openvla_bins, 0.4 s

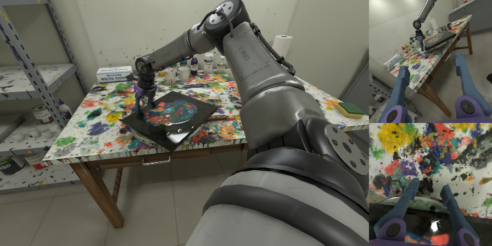R -187 -76 739, -25 66 71, 66 -42 62, 50. L -424 122 313, 66 -41 64, 73 56 -40, 100. Camera 1203, 0 -79 -62

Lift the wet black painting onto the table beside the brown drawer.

121 100 113 129 127 127 127 128 128 128 128 128 128 255
